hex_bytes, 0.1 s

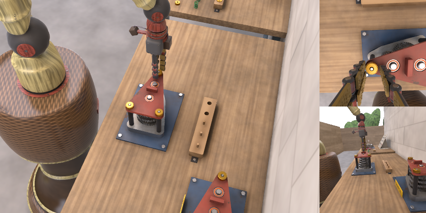R -8 1015 913, 0 100 1, -28 1 -96, 32. Camera 2018, 0 80 59, 100 0 0

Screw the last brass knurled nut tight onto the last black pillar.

82A7EF802800800800C32
